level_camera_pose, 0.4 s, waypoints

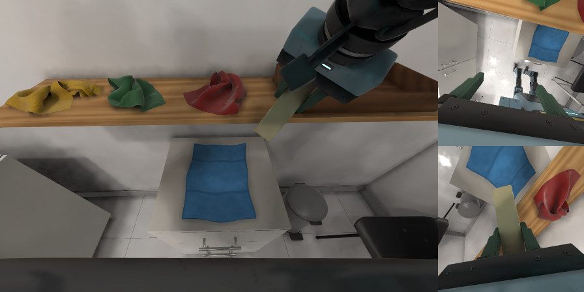R 139 151 254, -1 87 49, -78 -31 54, 40. L -284 40 140, 0 100 0, 100 0 0, 110. Base. Head 0 49. Camera 1323, 0 75 66, 100 0 0
R535538313499587549422469554040 L429510285500600500600500500110 B500500500 E500500

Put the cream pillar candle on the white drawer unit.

R524561308484595525450470582034 E500499
